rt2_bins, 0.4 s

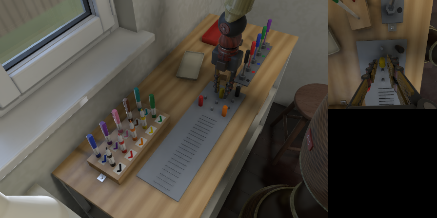R 449 -244 47, 0 0 -100, -94 35 0, 28. Camera 463 476 755, 19 -63 -76, -97 -23 -6

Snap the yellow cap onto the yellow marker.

0 128 128 128 128 128 128 255
